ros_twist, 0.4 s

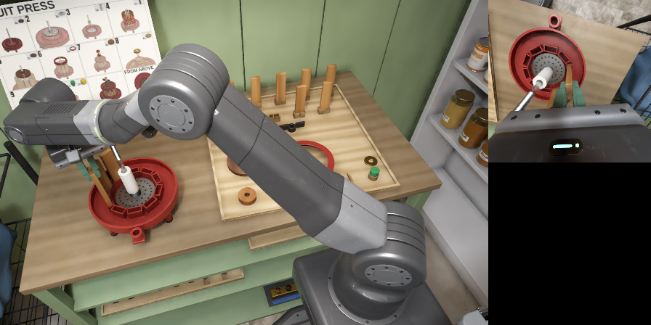R 469 542 190, 0 0 -100, -29 96 0, 11. Base. Camera -163 300 833, 64 -14 -75, -27 -96 -5

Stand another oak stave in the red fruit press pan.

twist: {linear: {x: 0.001, y: 0.000, z: -0.023}, angular: {x: 0.00, y: 0.00, z: 0.00}}
gripper: {position: 0.000}
cmd_vel: {linear: {x: 0.000, y: 0.000}, angular: {z: 0.000}}
